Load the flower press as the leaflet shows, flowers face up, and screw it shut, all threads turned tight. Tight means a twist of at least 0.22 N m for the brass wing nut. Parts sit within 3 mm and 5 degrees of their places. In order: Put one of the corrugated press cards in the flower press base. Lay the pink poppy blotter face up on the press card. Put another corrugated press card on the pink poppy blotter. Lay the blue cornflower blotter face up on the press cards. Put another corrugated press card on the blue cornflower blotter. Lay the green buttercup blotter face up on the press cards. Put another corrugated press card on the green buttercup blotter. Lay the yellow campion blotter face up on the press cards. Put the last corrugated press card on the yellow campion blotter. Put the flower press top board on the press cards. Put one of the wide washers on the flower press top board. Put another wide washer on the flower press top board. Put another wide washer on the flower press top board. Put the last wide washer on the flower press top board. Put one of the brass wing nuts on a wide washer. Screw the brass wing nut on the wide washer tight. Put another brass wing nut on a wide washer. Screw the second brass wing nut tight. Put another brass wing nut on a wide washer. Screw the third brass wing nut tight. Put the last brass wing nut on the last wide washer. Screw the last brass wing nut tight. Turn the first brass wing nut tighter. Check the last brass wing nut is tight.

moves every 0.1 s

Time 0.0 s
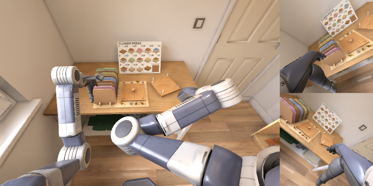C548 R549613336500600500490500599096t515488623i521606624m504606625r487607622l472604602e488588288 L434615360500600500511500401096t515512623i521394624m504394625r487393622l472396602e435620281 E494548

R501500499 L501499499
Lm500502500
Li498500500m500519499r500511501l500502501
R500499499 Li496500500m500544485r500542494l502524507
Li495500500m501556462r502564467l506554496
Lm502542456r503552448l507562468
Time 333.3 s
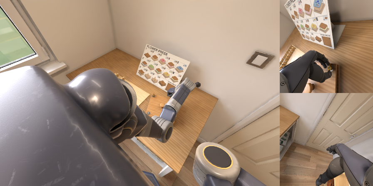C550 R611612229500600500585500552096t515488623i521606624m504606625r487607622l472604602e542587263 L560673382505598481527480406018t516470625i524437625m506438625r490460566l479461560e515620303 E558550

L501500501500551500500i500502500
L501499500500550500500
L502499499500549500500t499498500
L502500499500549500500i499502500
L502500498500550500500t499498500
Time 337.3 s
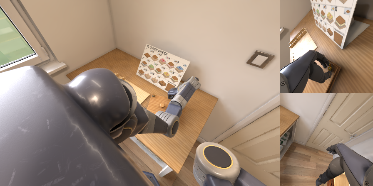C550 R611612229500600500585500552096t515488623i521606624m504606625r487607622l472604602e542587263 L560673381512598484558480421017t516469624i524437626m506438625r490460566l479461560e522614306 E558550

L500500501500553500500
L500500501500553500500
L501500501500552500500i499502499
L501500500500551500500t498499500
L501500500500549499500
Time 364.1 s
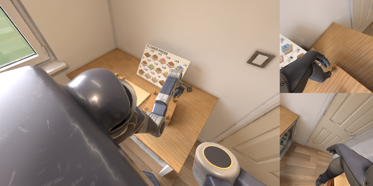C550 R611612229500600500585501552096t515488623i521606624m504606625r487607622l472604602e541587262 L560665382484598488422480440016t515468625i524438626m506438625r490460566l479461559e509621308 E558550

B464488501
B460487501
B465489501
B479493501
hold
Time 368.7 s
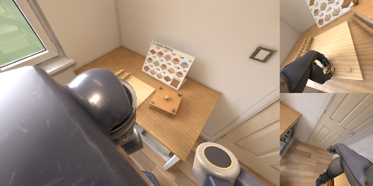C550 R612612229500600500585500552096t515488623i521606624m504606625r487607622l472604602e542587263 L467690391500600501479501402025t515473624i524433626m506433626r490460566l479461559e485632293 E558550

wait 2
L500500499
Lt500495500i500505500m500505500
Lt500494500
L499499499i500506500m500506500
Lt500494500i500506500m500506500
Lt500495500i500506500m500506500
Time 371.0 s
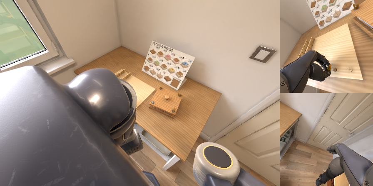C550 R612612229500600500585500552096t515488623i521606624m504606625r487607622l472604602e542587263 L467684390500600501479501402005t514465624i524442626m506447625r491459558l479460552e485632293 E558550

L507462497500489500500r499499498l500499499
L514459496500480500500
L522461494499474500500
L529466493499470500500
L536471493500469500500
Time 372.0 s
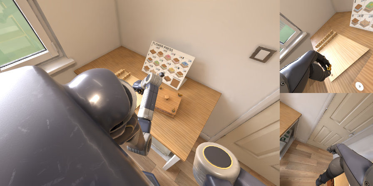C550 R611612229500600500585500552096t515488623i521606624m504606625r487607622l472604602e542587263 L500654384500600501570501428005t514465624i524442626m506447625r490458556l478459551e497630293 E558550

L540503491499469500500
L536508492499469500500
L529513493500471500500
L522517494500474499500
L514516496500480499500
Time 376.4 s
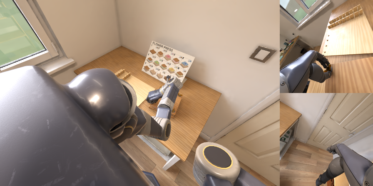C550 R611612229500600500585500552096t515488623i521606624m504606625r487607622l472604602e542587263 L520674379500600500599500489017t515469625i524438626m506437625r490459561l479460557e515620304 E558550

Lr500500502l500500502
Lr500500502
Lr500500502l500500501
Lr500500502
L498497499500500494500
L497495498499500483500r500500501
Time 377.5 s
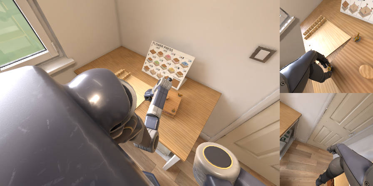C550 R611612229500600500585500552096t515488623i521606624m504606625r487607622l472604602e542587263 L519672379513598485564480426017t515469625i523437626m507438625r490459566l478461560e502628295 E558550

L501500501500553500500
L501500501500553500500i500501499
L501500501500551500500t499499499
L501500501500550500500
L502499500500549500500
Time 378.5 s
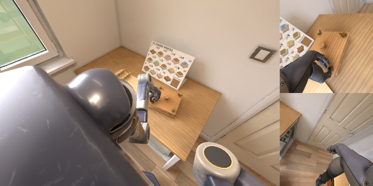C550 R611612229500600500585500552096t515488623i521606624m504606625r487607622l472604602e542587263 L520673381481598493408480466014t516468624i524439625m507441624r490459564l479461558e494629302 E558550

L502499498500554500500i499503499r500500497e508487532
L502499497500554500500r500500497l501500498
L502499497500553500500l501500498
L501496498500529500500r500500497l500500498
L500493500500486500500l500500498
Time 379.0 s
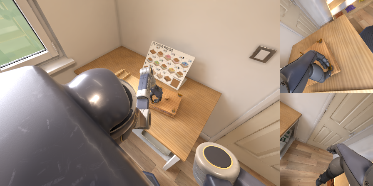C550 R611612229500600500585500552096t515488623i521606624m504606625r487607622l472604602e542587263 L521672380481598507409480536010t517466623i523440624m507441624r490460560l479461555e496623316 E558550

L499489500500457500500t499496499i500502500r500499497l500500498
L498487500500448500500l500499498
L497489499500447500500t499506502i501497502m500496502r500500506l500500505
L497494499500447500500i501497501
L497498500500447500500
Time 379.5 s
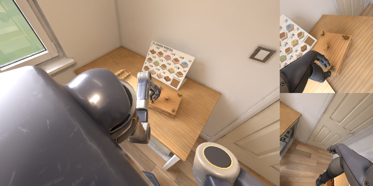C550 R611612229500600500585500552096t515488623i521606624m504606625r487607622l472604602e542587263 L520668381484598488420480444015t515468624i524438625m507438625r490460564l479461558e495629302 E558550

L497499499500448500500i500499500
L497499498500450500500r500500502l500500501
L498499498500451500500
L498499498500451500500e507500491
L498499497500450500500
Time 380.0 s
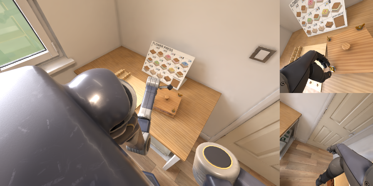C550 R611612229500600500585500552096t515488623i521606624m504606625r487607622l472604602e542587263 L519667380500598480499480402016t515469625i524438625m507438625r490460566l478461559e494631293 E558550

L499499497500449500500
L499500497500448500500
L499499496500447500500
L499499496500446500500
L500500497500447500500
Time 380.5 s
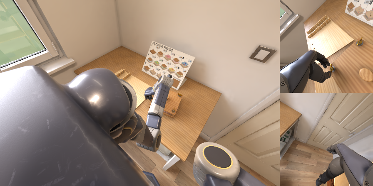C550 R611612229500600500585500552096t515488623i521606624m504606625r487607622l472604602e542587263 L519667379517598490582480447016t515469625i524438625m507438625r490460566l478461559e505627295 E558550

L501501497500447500500
L501504497500459501500
L500510498499481501500
L499512499499507500500
L498508501500533499500
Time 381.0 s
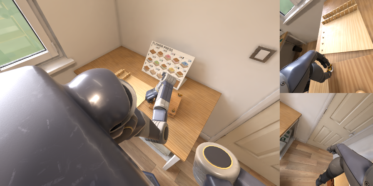C550 R611612229500600500585500552096t515488623i521606624m504606625r487607622l472604602e542587263 L519672379519598495595480477016t515469625i524438625m507438625r490460566l478461559e512622301 E558550

L498504501500549499500
L499501501500554499500
L500500501501554499500
L501500501501553500500
L501500501500553500500t499499500
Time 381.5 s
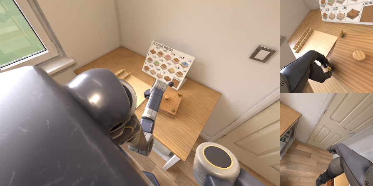C550 R611612229500600500585500552096t515488623i521606624m504606625r487607622l472604602e542587263 L519673380506598481531480407017t516469625i524437626m507438625r490460566l478461559e497630292 E558550

L501499501500552500500
L501499501500550500500t499499499
L502500500500548500500t499498499i500501500
L502500499500548500500
L502499499500549500500
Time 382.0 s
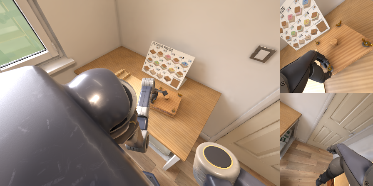C550 R611612229500600500585500552096t515488623i521606624m504606625r487607622l472604602e542587263 L519673380488598483443479420017t516469624i524437626m507438625r490460566l478461559e493631295 E558550

L502499499500551499500
L502499499500553499500i500502499
L502499498501554500500t498498499
L501499498501553500500
L501499498500553500500e507486531
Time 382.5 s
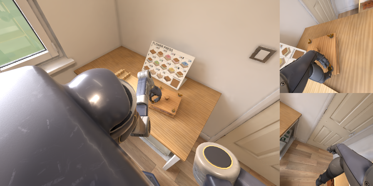C550 R611612229500600500585500552096t515488623i521606624m504606625r487607622l472604602e542587263 L520673381480598501402480505016t516469624i524438625m507438625r490460566l478461559e495627309 E558550

L501499497500554500500t498497500
L501499497500542500500
L500499498500520500500
L500499499
hold
Lt497499500i500500501
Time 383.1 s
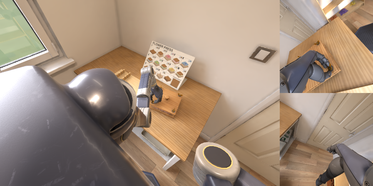C550 R611612229500600500585500552096t515488623i521606624m504606625r487607622l472604602e542587263 L521673380483598510416480550015t516468624i524438625m507438625r490460566l478461559e497622318 E558550

L500497500500488500500
L499493501500466500500t497499499
L499490500500452500500t498499499
L498487500500448500500t500500499
L497489500500447501500t502502501
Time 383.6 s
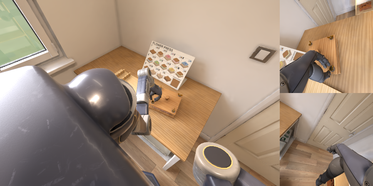C550 R611612229500600500585500552096t515488623i521606624m504606625r487607622l472604602e542587263 L520669381481598498402480490014t513467624i524438626m507438625r490460566l478461559e496627308 E558550

L497494499500447501500t502502501
L497498499500448500500
L497499499500448500500
L498499499501449500500
L498499498501451500500
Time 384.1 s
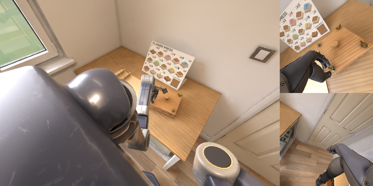C550 R611612229500600500585500552096t515488623i521606624m504606625r487607622l472604602e542587263 L519668380491598482456480413016t515469625i524438626m507438625r490460566l478461559e493631295 E558550

L498499497500451500500
L498499497500450500500e511498496
L499499497500449500500
L499499497500448500500
L499499497500447500500
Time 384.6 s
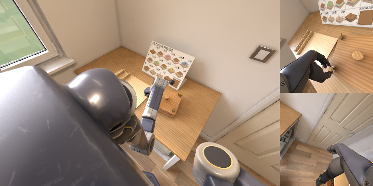C550 R611612229500600500585500552096t515488623i521606624m504606625r487607622l472604602e542587263 L519667379510598482546480413016t515469625i524438626m507438625r490460566l478461559e499630293 E558550

L500499496500447500500
L500500496500447500500
L500501497500446500500
L500505497500459500500
L500511498500481500500
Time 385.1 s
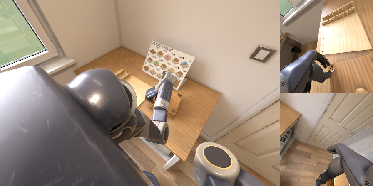C550 R611612229500600500585500552096t515488623i521606624m504606625r487607622l472604602e542587263 L520669379520598498597480487016t515469625i524438626m507438625r490460566l478461559e513622301 E558550

L499512499500507500500
L498508501500534500500
L498504501500549500500
L499500501500553500500
L501499501500554500500
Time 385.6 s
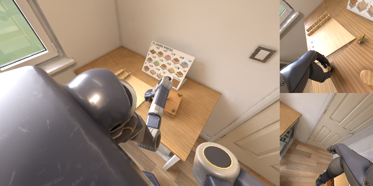C550 R611612229500600500585500552096t515488623i521606624m504606625r487607622l472604602e542587263 L519673379515598486573480434017t516469625i524438626m507438625r490460566l478461559e503628295 E558550

L501500502500554500500i500500499
L501499502500553499500t499499499
L502499501500551499500
L502499500500549500500
L502499500501549500500
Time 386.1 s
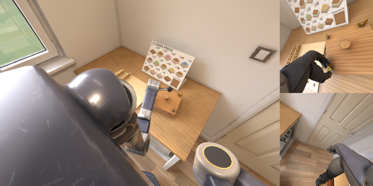C550 R611612229500600500585500552096t515488623i521606624m504606625r487607622l472604602e542587263 L519673380497598480485479403018t515470624i524437625m507438625r490460566l478461559e493631292 E558550

L501500499500549499500t499498500
L501499499500549500500i500501500
L502499499500550500500
L502500499500552500500i500502500e510491526
L502499498500554499500t498498499i500502499
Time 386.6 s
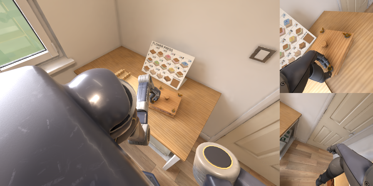C550 R611612229500600500585500552096t515488623i521606624m504606625r487607622l472604602e542587263 L520673381483598489417479448017t516469625i524437625m507438625r490460566l478461559e495629302 E558550

L502499498500554499500
L501499498500554500500
L501499497500554500500t498497499i500501500
L500497498500529500500i500500501
L499493500500486500500t497498500
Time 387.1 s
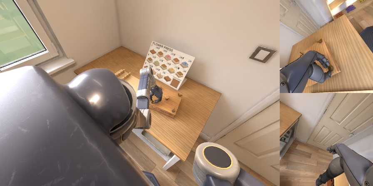C550 R611612229500600500585500552096t515488623i521606624m504606625r487607622l472604602e542587263 L521673380482598508410480540016t516468624i524438625m507438625r490460566l478461559e496623316 E558550

L499489500500457500500
L498487499500448501500
L497489499500447501500t501501500
L497494500500447500500i500499500
L497498500500448500500
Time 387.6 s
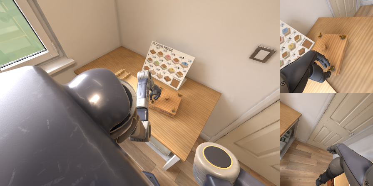C550 R611612229500600500585500552096t515488623i521606624m504606625r487607622l472604602e542587263 L520668381483598490415480452015t514468624i524438626m507438625r490460566l478461559e495629303 E558550

L497500499500449500500t501501500e498506475
L498500498501450500500
L498499498501451500500
L498498498500450500500
L498499497500449500500
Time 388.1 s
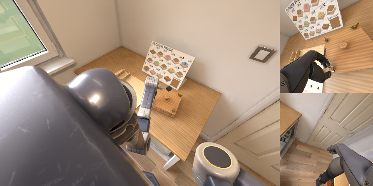C550 R611612229500600500585500552096t515488623i521606624m504606625r487607622l472604602e542587263 L519668380498598480490480402016t515469624i524437626m507438625r490460566l478461559e494631293 E558550

L499499497500449500500
L499499497500448500500
L499499497500447500500
L499499496500447500500
L500500496500447500500
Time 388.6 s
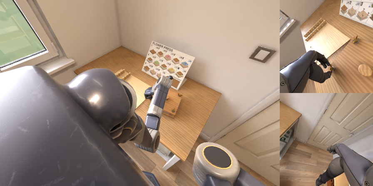C550 R611612229500600500585500552096t515488623i521606624m504606625r487607622l472604602e542587263 L519668379516598488576480439016t515469624i524437626m507438625r490460566l478461559e505627295 E558550

L501501497500447500500
L501504497500459500500
L500511498500480500500
L499511499
L499505499
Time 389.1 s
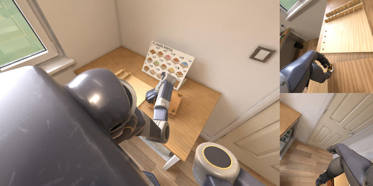C550 R611612229500600500585500552096t515488623i521606624m504606625r487607622l472604602e542587263 L520672378520598498598480491016t515469624i524437626m507438625r490460566l478461559e513622301 E558550

hold
hold
hold
L499501500500523500500
L498503501500546500500
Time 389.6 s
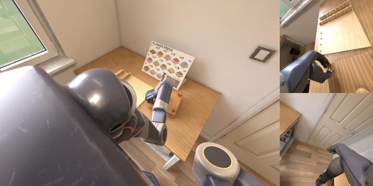C550 R611612229500600500585500552096t515488623i521606624m504606625r487607622l472604602e542587263 L519673379519598493593480468016t515469624i524437626m507438625r490460566l478461559e511623299 E558550

L498502501500553500500
L499499502500553500500i500501500
L500499502500553500500
L501500502500553500500i500502499
L501500501500552500500t499499500
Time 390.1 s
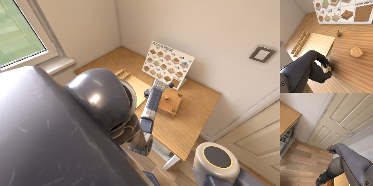C550 R611612229500600500585500552096t515488623i521606624m504606625r487607622l472604602e542587263 L519673380504598480522480405017t516470624i524437625m507438625r490460566l478461559e496631292 E558550

L501499500500551499500
L501499500500549499500
L502500500500548500500t499498500
L502500499500549500500
L502499499500550500500t498498500
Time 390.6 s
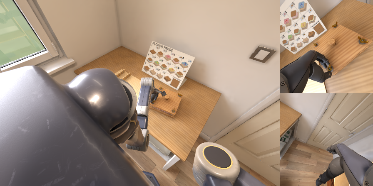C550 R611612229500600500585500552096t515488623i521606624m504606625r487607622l472604602e542587263 L520673380487598484436479426017t516469625i524437625m507438625r490460566l478461559e493631296 E558550

L502499499501552500500e510493524
L502499498501553499500
L502499498500553499500t498498499
L501499498500554500500t498497499
L501499497500554500500
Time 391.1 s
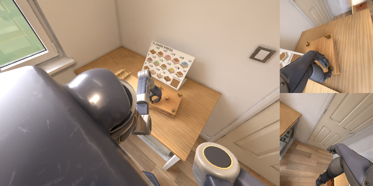C550 R611612229500600500585500552096t515488623i521606624m504606625r487607622l472604602e542587263 L521673381480598501402480505017t516469625i524438625m507438625r490460566l478461559e496626310 E558550

L500499497500546500500i500501500
L499495499500509500500
L499491501500469501500t497498499
L499488500500450501500
L498487499500447500500t500501500i500499501
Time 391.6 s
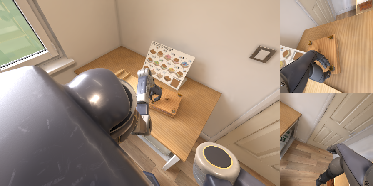C550 R611612229500600500585500552096t515488623i521606624m504606625r487607622l472604602e542587263 L520669381480598498403480489013t513467624i524439625m507438625r490460566l478461559e496626310 E558550

L497491499500447500500t501502501
L497497500500447500500t502502501i500499500
L497499500500448500500
L497499499500449500500e499505478
L498499498500451500500
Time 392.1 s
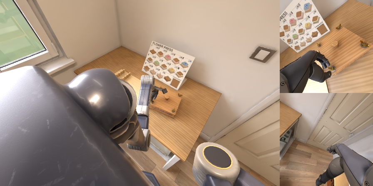C550 R611612229500600500585500552096t515488623i521606624m504606625r487607622l472604602e542587263 L519668380491598482455480413016t515469625i524438625m507438625r490460566l478461559e494630296 E558550

L498499497500452500500
L498499497500450500500
L498499497500449500500
L499499497500448500500
L499499497500447501500
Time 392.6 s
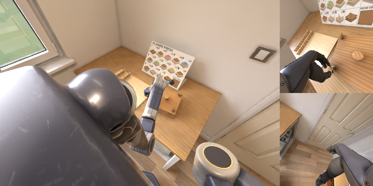C550 R611612229500600500585500552096t515488623i521606624m504606625r487607622l472604602e542587263 L519668379510598482546480414016t515469625i524437625m507438625r490460566l478461559e498630293 E558550

L499499497500447501500
L500500496500447500500
L501501496500447500500
L501502497500451500500
L500507498500469500500
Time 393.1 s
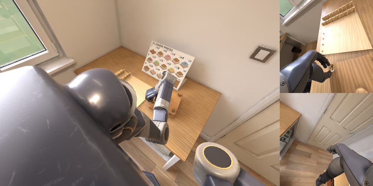C550 R611612229500600500585500552096t515488623i521606624m504606625r487607622l472604602e542587263 L520669379520598497597480487016t515469625i524437625m507438625r490460566l478461559e513622300 E558550

L499512499500493500500
L498510500500521500500
L498506501500543500500
L499502501500553500500
L500500501500554499500
